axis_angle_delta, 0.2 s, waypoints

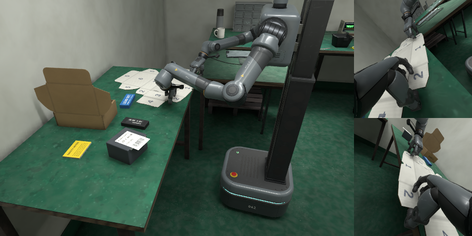R 479 -139 1, 7 12 -99, 49 86 14, 29, tips 17 15 108, 27 77 109, 6 44 75, -13 40 67. L 535 198 3, 2 -14 -99, -18 97 -14, 29, tips 17 -15 108, 27 -77 109, 6 -44 75, -13 -40 67. Base. Camera 124 1356 662, 27 -80 -54, -95 -30 -2

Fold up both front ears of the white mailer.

right position: 0.1 0.1 0.0; gripper: 2.9; thumb: -0.1 0.0 0.0; index: 0.0 0.0 0.0; middle: 0.0 0.0 0.0; ring: 0.0 0.0 0.0
left position: 0.0 -0.2 -0.3; rotation: -0.92 0.33 0.19 0.2; gripper: 2.9; thumb: 0.0 0.0 0.0; index: 0.0 0.0 0.0; middle: 0.0 0.0 0.0; ring: 0.0 0.0 -0.1
base: 0.0 0.0 0.0
